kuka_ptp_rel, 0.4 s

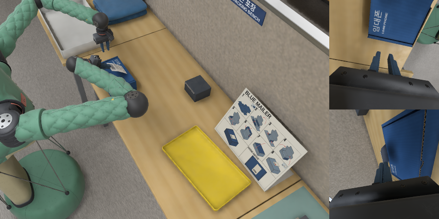R joints 98 23 -102 134 -147 100 19, 632 62 164, 86 3 -51, -51 -2 -86, 0. L joints 92 54 -87 117 -86 94 -25, 682 231 144, -1 0 -100, -100 -2 1, 22. Torso joints 541. Base. Camera 286 -1200 1421, 30 53 -79, 87 -48 1

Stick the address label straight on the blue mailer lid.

R: PTP_REL {A1 -0.15, A2 -0.82, A3 -2.48, A4 0.24, A5 -1.39, A6 -0.03, A7 2.12}
R: GRIP(0.4)
L: PTP_REL {A1 0.82, A2 -6.62, A3 -0.89, A4 -1.83, A5 0.38, A6 -0.73, A7 4.78}
SET_torso({t1 -1.4})
SET_base({forward 0.0, left 0.0, turn_left 0.06})
